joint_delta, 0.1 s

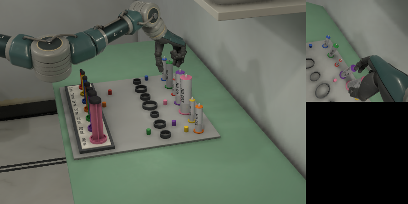R joints 81 26 -75 72 74 -62 8, 691 -19 162, 0 0 -100, 80 60 0, 49, tips 15 15 124, 24 79 125, 7 79 125, -10 41 66, -21 39 59. Torso joints 678. Camera 590 -1510 805, 3 89 -46, 100 -4 -2

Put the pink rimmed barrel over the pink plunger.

R505464519375534508396500t500500500i500500500m500500500r500500501l500500499
